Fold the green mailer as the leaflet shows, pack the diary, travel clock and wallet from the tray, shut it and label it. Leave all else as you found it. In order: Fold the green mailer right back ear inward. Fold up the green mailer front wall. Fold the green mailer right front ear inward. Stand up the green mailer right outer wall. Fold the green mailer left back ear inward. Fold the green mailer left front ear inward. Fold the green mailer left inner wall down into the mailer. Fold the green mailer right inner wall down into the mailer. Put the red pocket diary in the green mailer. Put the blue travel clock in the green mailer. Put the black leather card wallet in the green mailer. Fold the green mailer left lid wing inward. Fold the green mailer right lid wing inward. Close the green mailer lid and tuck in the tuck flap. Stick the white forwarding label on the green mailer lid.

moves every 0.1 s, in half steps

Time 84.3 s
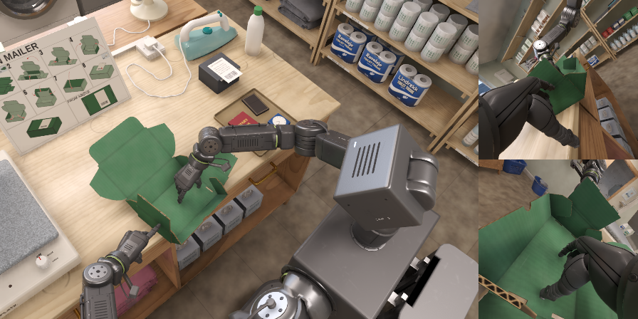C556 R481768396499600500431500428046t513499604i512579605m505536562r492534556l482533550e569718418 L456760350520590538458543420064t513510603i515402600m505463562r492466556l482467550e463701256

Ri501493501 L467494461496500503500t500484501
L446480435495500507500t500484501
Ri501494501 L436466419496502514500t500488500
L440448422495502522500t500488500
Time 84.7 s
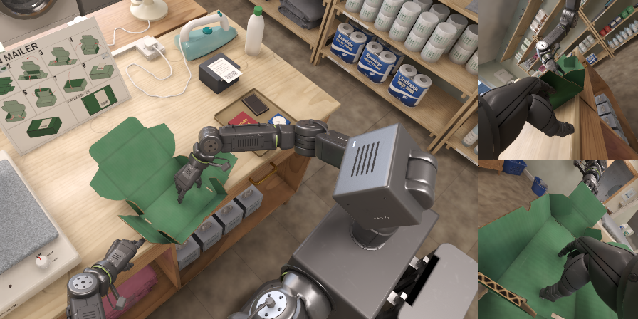C556 R481768396499600500431499428046t514499604i513579606m505536562r492534556l482533550e569718418 L448757341516591537456541420042t513492604i513411604m505463562r492466556l482467550e464698252

Ri500495501 L454430438491502525500t500486500
L470418464483500526500
Ri500496501 L490414501473496521500t500492500
Ri501496500 L505422539468494516500t500496499i500505501
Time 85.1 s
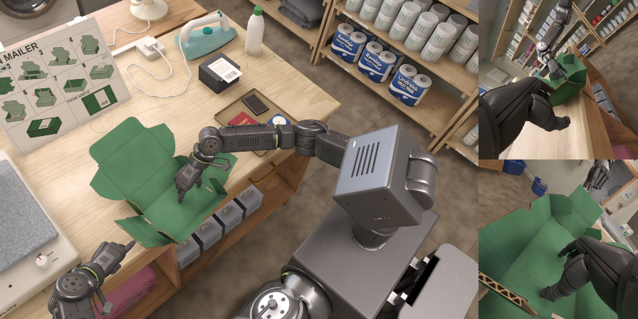C556 R481768396499600500431499427046t513499604i512579606m505536562r492534556l482533550e569719418 L443745335504596528452527416029t513480605i513411604m505463562r492466556l482467550e465690245

Ri501497500 L516442577468492512500t501486496i500517504m500500498r500500498l500500498
L518464607471494508500t502473489i501533503m500500497
Ri501497500 L516486623473496505500t499507501i500499500m500500501r500499500l501500500e455510613
Ri501498500 L509504632476502499500t499511504i500496498m500500502r500500501l500500501e456512637
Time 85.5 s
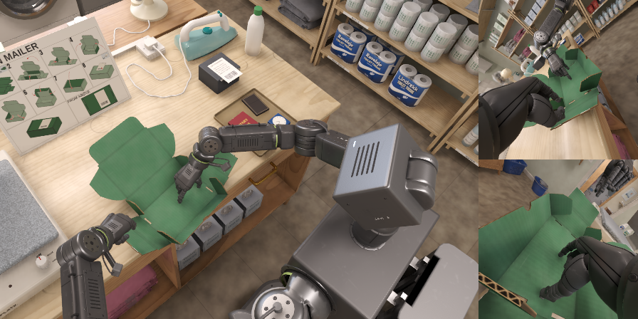C556 R481768396499600500431500428046t513499604i513579605m505536562r492534556l482533550e569718418 L445740350500599512454511412010t513468601i513428608m505464561r492466555l482467549e460690255

Rt503503501 L499518635476506495500i500494497m500500502e464514657
Rt502503501 L493526634477512491500e476518672
Ri500498501 L489532636477514489500t500501500i500507499e492520687
Rt502504501i500499501 L489530616481512490500i500511500e504516670
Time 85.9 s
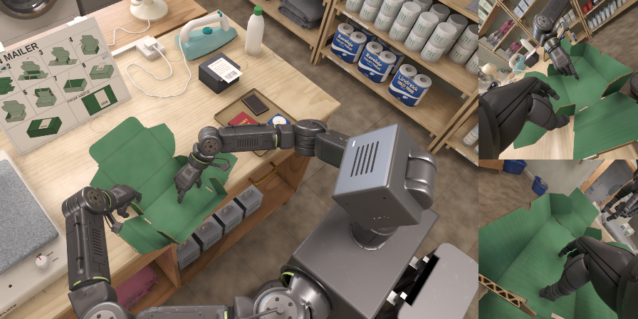C556 R481768396499600500431500428046t514499604i513579605m505536562r492534556l482533550e569718418 L443744371505600499449502414018t513478605i513430605m505463562r492466555l482467550e455692281

L494520578489508493500i500512500
L499510538t500499500i500510500
Lt502483495i502515497m500500498r500500499l501500499
Rt502502501i500499501 Lt500501500i500501500m499500500r500500501l501500500
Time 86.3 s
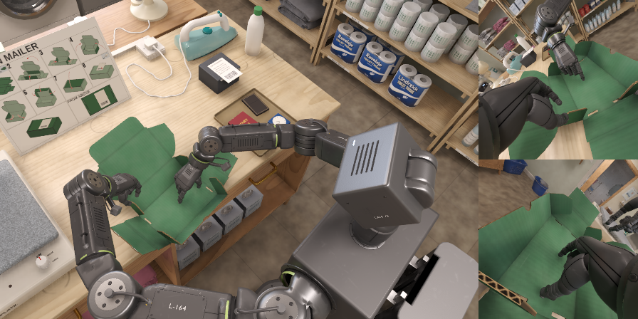C556 R481768396499600501431500428045t513500605i513579606m505536562r492534556l482533550e569718418 L443745378507600495446500416003t513470603i514446604m505463561r492466555l482467549e456693295

Rt502502500 Lt500498499i500504499m500500501r500499500
Lt499509502i499497501m500500501r500500501l500500501
Ri501500500 L502512502
Rt502501500 L502526500
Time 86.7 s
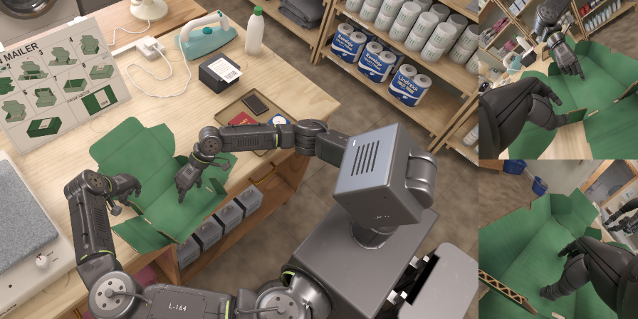C556 R481768396499600500431500428045t514500604i513580606m505536562r492534556l482533550e569718418 L443746378507600496446500416010t513477604i513444605m505464562r492466556l482467550e456693295

Ri500500499 L504536501
Ri500501499 L504540501
L506542501
L504540501
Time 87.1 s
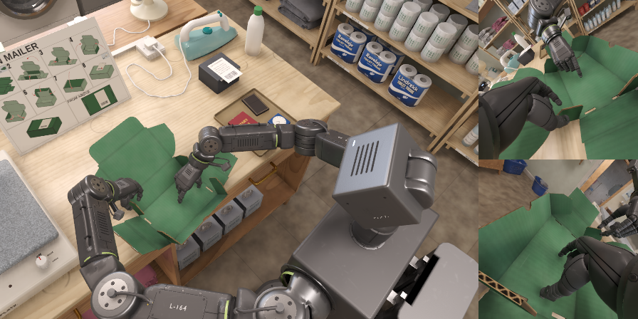C556 R481768396499600500431500428046t513500604i513580605m505536562r492534556l482533550e569718418 L444752378507600496446500416011t512478604i513444605m505464562r492466556l482467550e457696296

Rt502501501 L504530501
L502518502
hold
Ri500502500 Lt500497500i499501500
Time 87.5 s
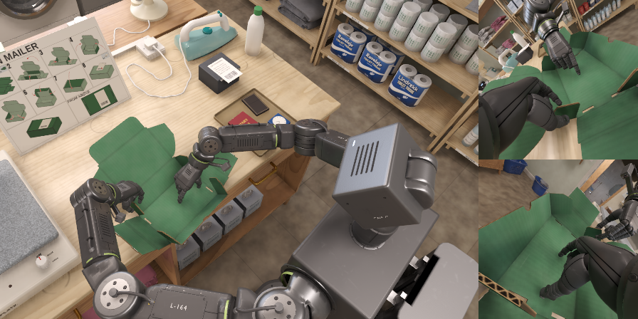C556 R481768396500600501431500428045t513500605i513579605m505536562r492534556l482533550e569718418 L444755378507600496446500416011t512478604i513444605m505464562r492466556l482467550e458698297

Rt502500500 Lt500494500i499504500
L502500500i500504500
Lt500495500i500504500
Lt500496500i500504500
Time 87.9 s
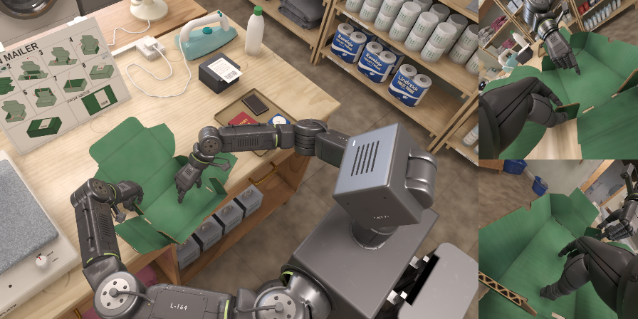C556 R481768396499600500431500428045t513500605i513580605m505536562r492534556l482533550e569718418 L444755378507600496446500416003t513472604i513448605m505464562r492466556l482467550e458698297

Rt502499500i501503500 Lt500496500i500504500
Lt500496500i501505500
Lt500495500i501505500
Lt500495500i501505500
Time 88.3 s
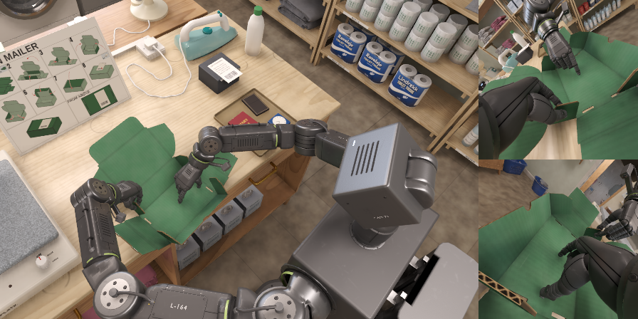C556 R481768396499600500431500428046t514500605i513580606m505536562r492534556l482533550e569718418 L444755378507600496446500416000t513467605i514453606m505464562r492466556l482467550e458698297

Ri500503499 Lt500495500i500505500
Rt502498500 Lt500496499i500504499
Lt501487494i502513494m500500498r500500498l500500498
Lt503477489i505522488m500500497
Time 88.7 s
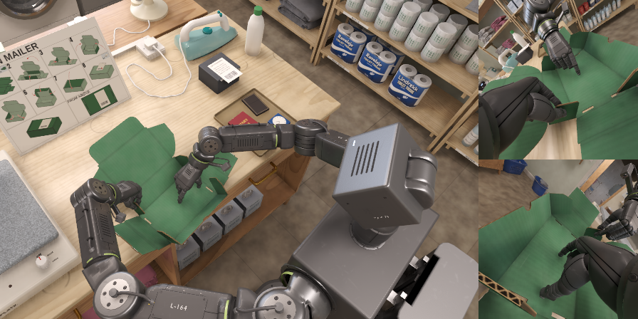C556 R481768396500600501431500428046t513500605i513580605m505536562r492534556l482533550e569718418 L444755378507600496446500416000t512465604i514455605m505463561r492466555l482467549e458698297

Lt503474486i505524486r500500497l501500498
Ri500504499 Li505524487m500500497l501500498
Rt502498499 Lt504474487m500500497r500500498
Lt504475487r500500498l500500498
Lm500500497r500500498l500500498
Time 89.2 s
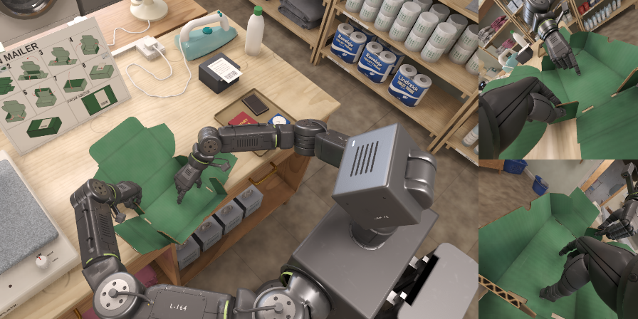C556 R481768396500600501431500428048t513499604i513582605m505536562r492534556l482533550e569718418 L444756378507600496446500416000t512465604i514455605m505463557r492467552l483467547e458698297

Ri500501500
L509500495501502504500m500500498r500500498l500499498
Ri501500500 L518502486505502509500m500500498r500500498
Rt502499501i500499500 L527504479508500513500
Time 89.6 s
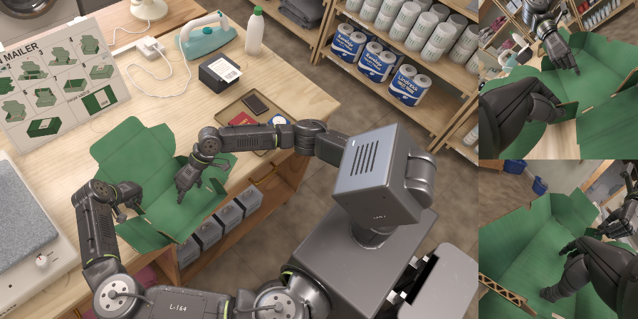C556 R481768396500600501431500427048t514499604i513583605m505536562r492534556l482533550e569718418 L445756377506600496446500416000t512465604i514455605m505463555r492467550l482466545e457698295

L531506476510500515500
Rt502500501 L531512476510500515500i505524486m500499499r500499499l500499499
Ri500499501 L531514476510500515500e496494449
Ri500498501 L531518478510500515500
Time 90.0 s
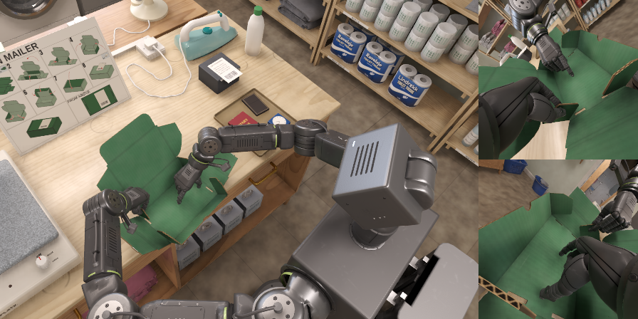C556 R481768396500600501431501428048t513499604i512582605m505536562r492534556l482533550e569718418 L449757374497600502446500416000t512464604i514455605m505462553r492466548l482465544e457698286

L531522478510500515500
L529526480508500515500m500500499r500499499l500500499
R506516503t502498500i500500501 L527526481508500515500
R506506503t502497500i500501500 L520520486507500511500
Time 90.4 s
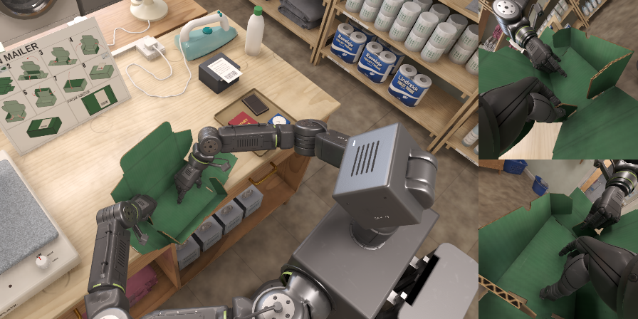C556 R481768396500600501431500427047t513499604i512582606m505536562r492534556l482533550e569718418 L453760370488599508446500416000t512464604i514455605m505462553r492465548l482465543e457698279

R506492503i501502500
R508462499t502496500 L506506499r499499499
R512426498e511472526
R525398495493500505500t499499500i500502499e526466536
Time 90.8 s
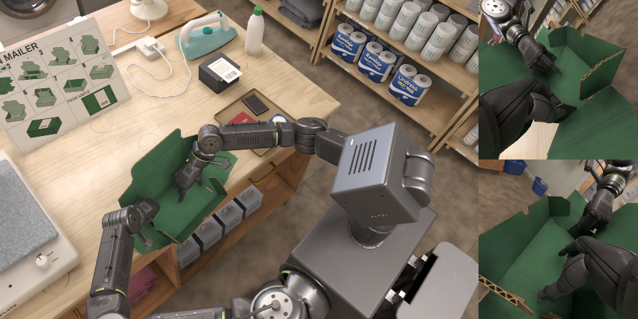C556 R482764396500600500431500428051t515495605i513582606m505536562r492534556l482533550e570717419 L454762370485598510446500416000t512464604i514455605m505462552r491464547l482465542e457698276

R537390495489502511500t498500500
R557394495479502520500t498500500
R571404497473504525500
R561432500475502523500
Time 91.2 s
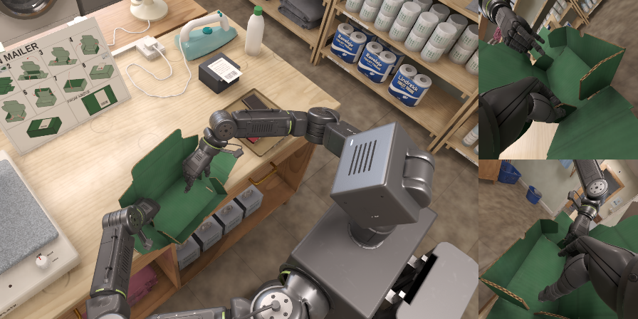C556 R488748395491599492431488429050t513495605i513580606m505536562r492534556l482533550e580713426 L454762370485598510446500416000t512464604i514455605m505462552r491464547l482465542e457698276

R540460501
hold
hold
hold
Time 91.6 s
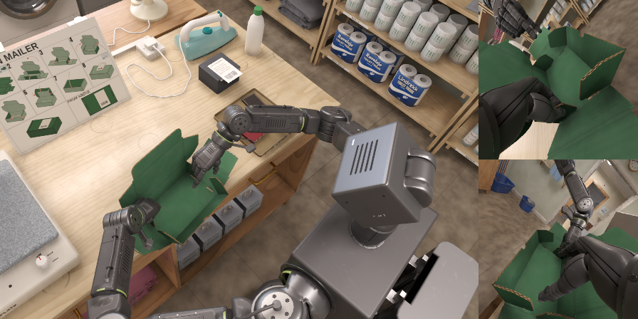C556 R493743395485598485431479430050t513495605i513580606m505536562r492534556l482533550e587714427 L454762370485598510446500416000t512464604i514455605m505462552r491464547l482465542e457698276

hold
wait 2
R504500499 Lt506475487i505524487
hold
hold
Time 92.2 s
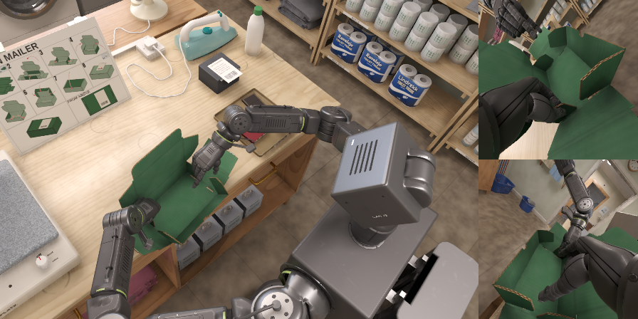C556 R493743395485598485431479430050t513495605i513580606m505536562r492534556l482533550e587714427 L454762370485598510446500416000t512464604i514455605m505462552r491464547l482465542e457698276

R502498498
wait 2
Rt502501501i500504499
Rt524516501i501512496m499501512r500500502l500500501
Rt545540491i505528487m498521536r499505526l500500511
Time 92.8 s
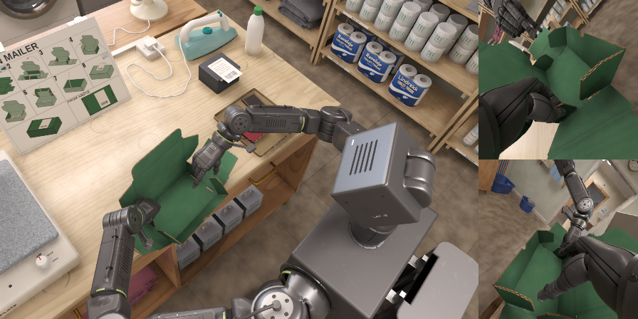C556 R493742395485598485431479430049t519498606i513583606m505536565r492534556l482533550e587714427 L454762370485598510446500416000t512464604i514455605m505462552r491464547l482465542e457698276

Rt546562474i507533481m498563539r495538545l495515532
Rt519571461i508527481m499589510r495576531l486550532
Rt492557465m500572487r495579503l482567510
Rt482534479l488551493
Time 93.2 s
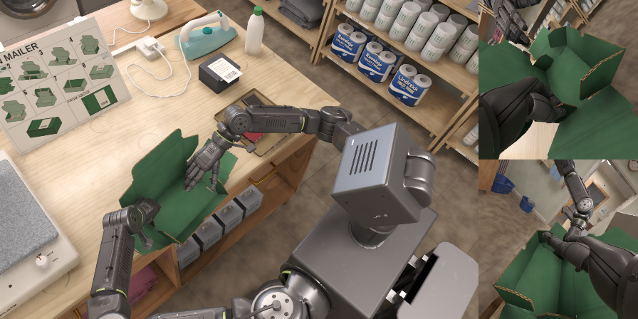C556 R493742395485598485431479430032t562573571i521615588m503619595r487600598l469576587e587714427 L454762370485598510446500416000t512464604i514455605m505462552r491464547l482465542e457698276

Rt487514492i501504496r499517488l497523488
Rt493505498i500502497m500503497r499508492l501507494
R508514499494498501500i500504495l501504497
R518546498483496508500t498501500l500503497
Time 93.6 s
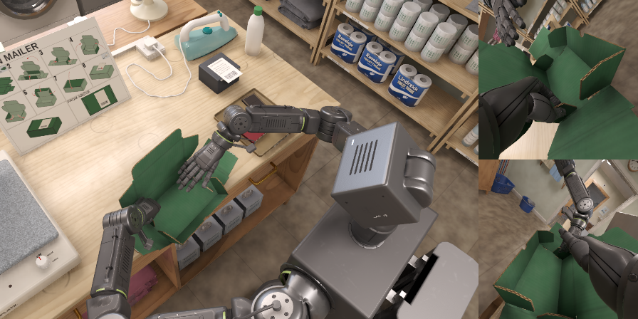C556 R493743395485598485431479430024t548587562i522618584m503629586r485620583l467601574e587714427 L454762370485598510446500416000t512464604i514455605m505462552r491464547l482465542e457698276

R529578498470494512500t501500500l500503498
R535600496462492515500t501500500
R535600496462492515500
R527590495470494512500t498501500
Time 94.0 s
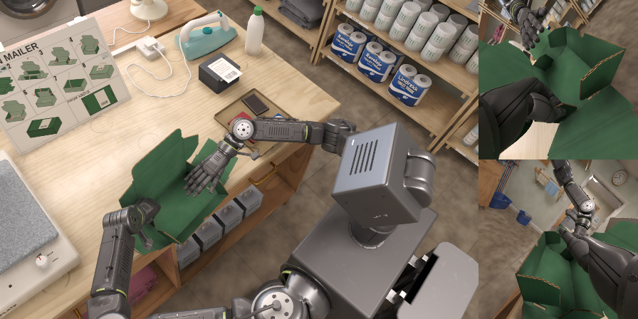C556 R498756394480592467436462433025t549587562i522620582m503629586r485622582l467604572e593724422 L454762370485598510446500416000t512464604i514455605m505462552r491464547l482465542e457698276

R519574496481496508500t499500500l500501499
R506556501490498503500
R495538505492498499500
R484522514493500495500t499500500
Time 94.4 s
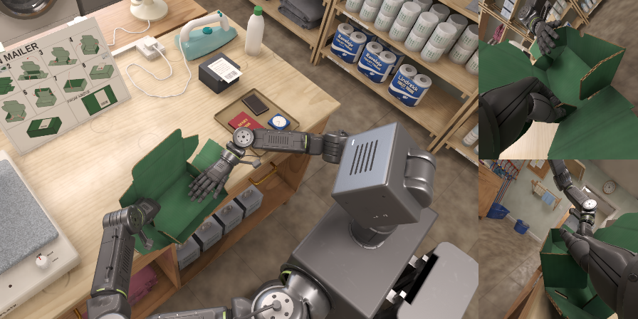C556 R499766393478588458439454436025t547587562i522620582m503629586r485622582l467604571e594730418 L454762370485598510446500416000t512464604i514455605m505462552r491464547l482465542e457698276

R475514519493500491500
R471512522493500489500t499500500
R471516522493500489500
R473522523493500491500
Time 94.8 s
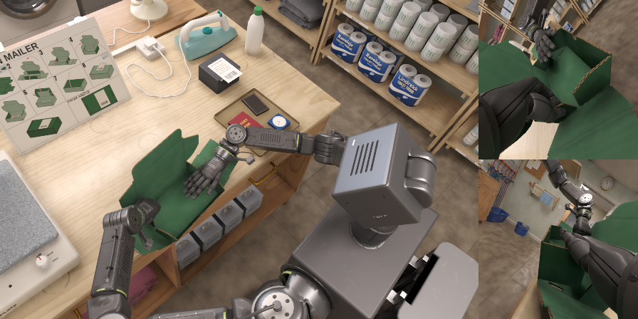C556 R495767397482587454437454438025t546587562i522620582m503629586r485622582l467604571e587729417 L454762370485598510446500416000t512464604i514455605m505462552r491464547l482465542e457698277

R478522517495500493500t500500501
R487518510
Rt500500501
hold
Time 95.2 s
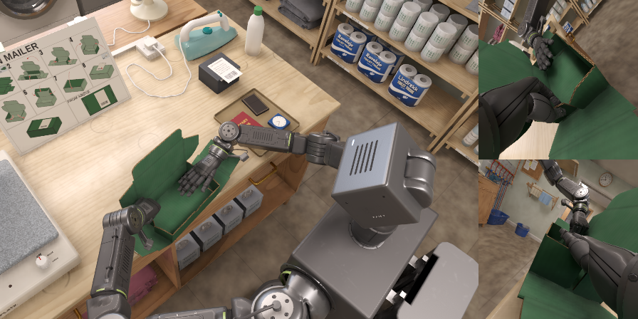C556 R492769399485587452435455439024t546587563i522620582m503629586r485622582l467604571e581728416 L454762370485598510446500416000t512464604i514455605m505462552r491464547l482465542e457698277

Rt501500500
R502508498
hold
Rt502499500
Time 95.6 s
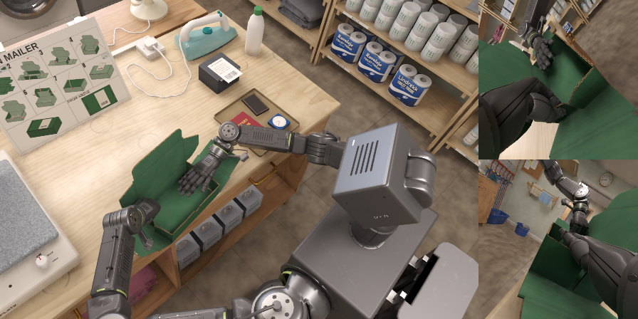C556 R492769399485587453435455438024t547587562i522620582m503629586r485622582l467604571e581728416 L454762370485598510446500416000t512464604i514455605m505462552r491464547l482465542e457698277

Lt504483493i503517492
R502508498t501499500 Lt501496499i501504499
R502510498 L502502498t500501500i500499500
Lt500501500i499499500
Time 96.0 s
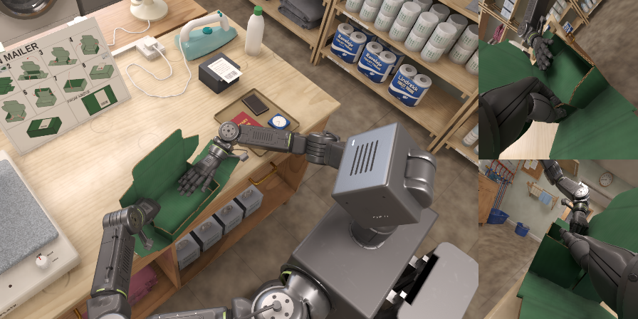C556 R492769399485587453435455438025t546587562i522620582m503629586r485622582l467604571e581728415 L454762369485598510446500416000t512466604i514454606m505462552r491464547l482465542e457698277

R504512497t502499501 L502500496t500502500i499498500
R504512497t503499501 Lt500502500i499498500
R504514497 L502490496t501502499i500498499
Rt499500500 L506468497t500508500i499492500m500501504r500501503l500501503
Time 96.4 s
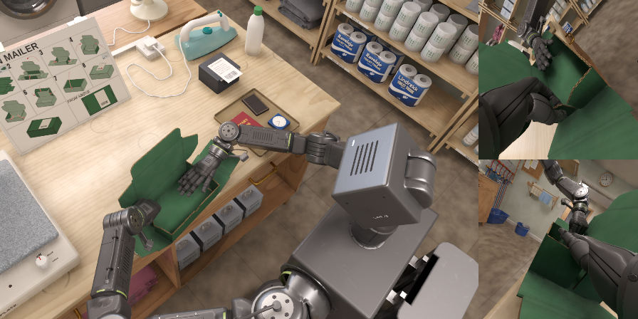C556 R492769399485587453435455438025t548587563i522620582m503629586r485622582l467604571e581728415 L455762369485598510446500416000t512468604i513452605m505462552r491464547l482465542e457698276

Rt500499500 L507442491t501504500i500497500
Rt499500500 L505424478502498498500t500508500i499493500m500501507r500501506l501501505
L499418460504498497500t501511500i500490500m500500504r500500504l501501503
Rt502500500 L488420436509496493500t500515500i499486500m500499503r500500502
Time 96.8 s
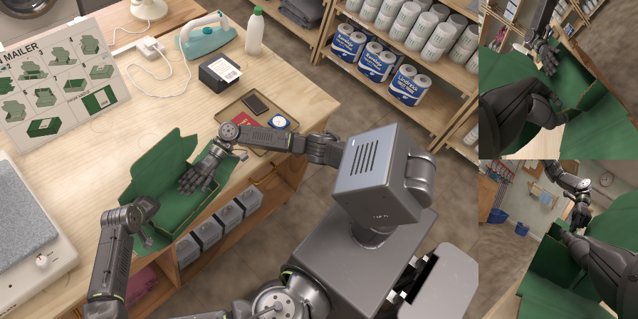C556 R492769400485587453436455438025t546587563i522620582m503629586r485622582l467604571e581728416 L455752366486598510447501415010t512477604i513444605m505464559r491465552l482467547e457694271

Rt501500500 L477426416511496489500t500502500i500498500m500500502r500500502l500500501
L468438403515496490500t500503500i500498500m500500503l500500501
Rt501500500 L463456396517498490500t500503500i500498500
L457484394523504493500r500500501l500500501
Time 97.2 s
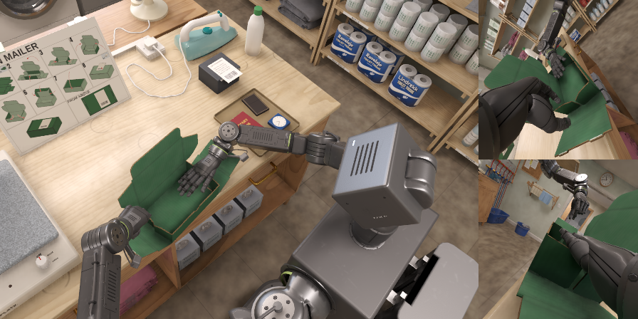C556 R492770399484587453436455438024t546588562i522620582m503629586r485622582l467604571e581728415 L451741352490598518449510415021t513484604i513437605m505463562r491465554l482467548e460690255

L452512391527508495500r500500501l500500501
Rt502499500 L448532388529512498500
Rt502499500 L451538399528512502500r500501501l501500501
Rt501499501 L465530429
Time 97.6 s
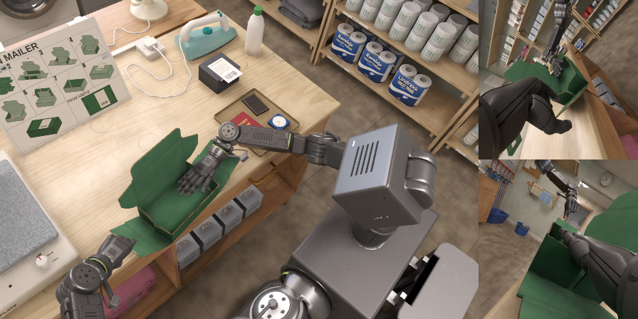C556 R492770399484587453435455438025t547587562i522620582m503629586r485622582l467604571e581728415 L443744335494594533445524420025t512487604i512435605m505463562r491466555l482467549e466688242

hold
hold
hold
L502500502500500500500
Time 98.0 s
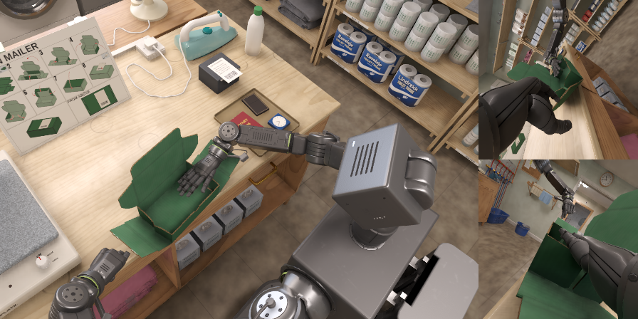C556 R492770399484587453435455438025t547587563i522620582m503629586r485622582l467604571e581728415 L441746331493593537443527422025t512487604i512435605m505463562r491466555l482467550e468688240

hold
hold
L507530507507506509500e497506506
L510558513514510518500e494518513
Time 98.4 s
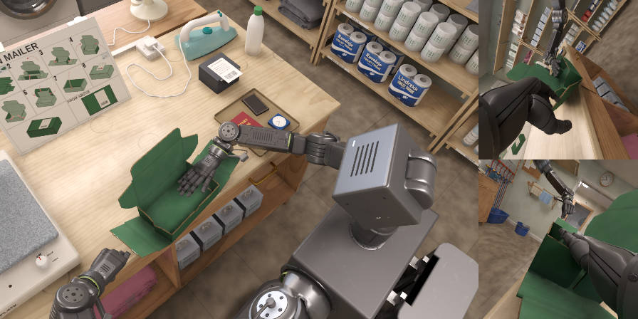C556 R492770399484587453435455438025t547587563i522620582m503629586r485622582l467604571e581728415 L441748331492592539442527423025t512487604i512435605m505463562r491466555l482467550e468688241

Rt500500499 L517568522516510518500
L522556531513508512500
L527526540510506499500
Rt500501500 L530498548507504489500
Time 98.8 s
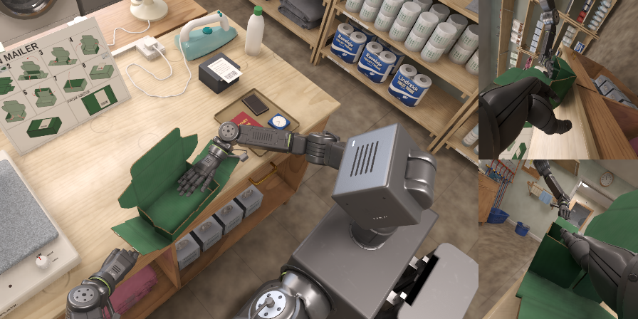C556 R492769399485587453435455438024t546588562i522620582m503629586r485622582l467604571e581728415 L444756336490588546437530428025t512487604i512435605m505463562r491466555l482467550e467692243

Rt502499501 L534470553505500476500
L539454555500496466500
Rt501499501 L545450558495492459500
L549456561492492455500
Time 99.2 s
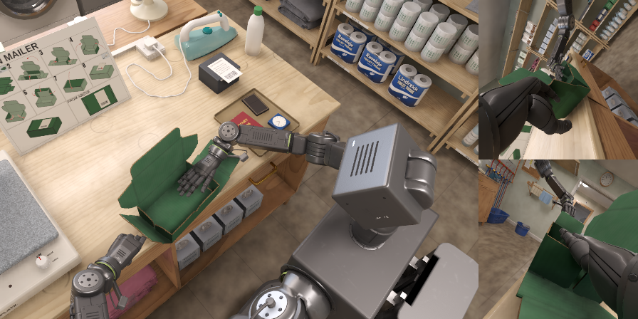C556 R492770399485587453435455438024t546587562i522620582m503629586r485622582l467604571e581728415 L451750345504589546445540427025t512487604i512435605m505463562r491466555l482467550e465694247

Rt501499500 L549466561492490457500
L545476558491492463500
Rt501500500 L541484556494492471500i500499500e485506536
Rt501500500 L537490555494494481500
